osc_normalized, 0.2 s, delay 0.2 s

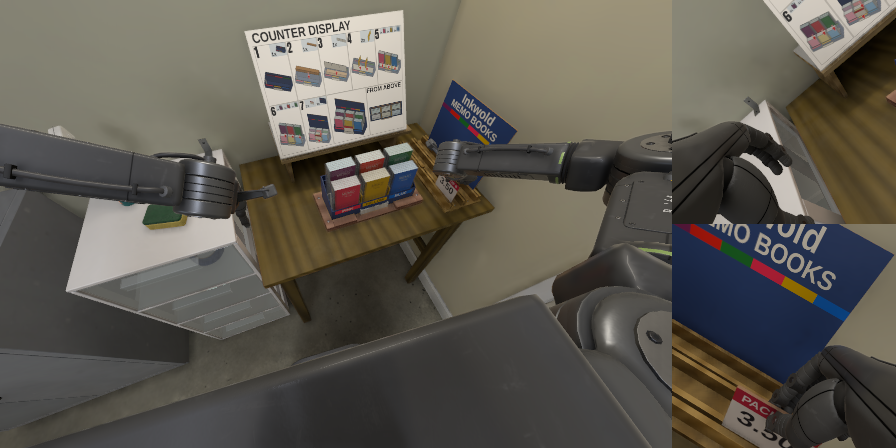R 517 -489 68, 27 -8 -96, 7 -99 11, 0, tips 13 31 104, 20 40 105, 6 41 105, -8 34 52, -17 32 46. L 461 97 179, 0 0 -100, -98 -17 0, 48, tips 13 -9 105, 20 -69 106, 6 -69 106, -8 -34 55, -18 -33 50. Base. Head -15 57. Camera 122 -20 590, 53 -14 -84, -26 -97 0

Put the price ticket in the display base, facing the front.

[-0.045, 0.081, 0.113, -0.044, -0.061, 0.200, 1.00, 0.000, 0.000, 0.000, 0.000, 0.000, 0.000, 0.000, 0.000, 0.000, 0.000, 0.000, 0.000, 0.000, 0.000, 0.000, 0.000, 0.000, 0.000, 0.000, 0.000, 0.000, -0.20, 0.000, 0.000, 0.000, 0.000, 0.000, 0.000, 0.000, 0.000, 0.000, 0.000, 0.000, 0.000, 0.000, 0.000, 0.000, 0.000, 0.000, 0.000, 0.000, 0.000]
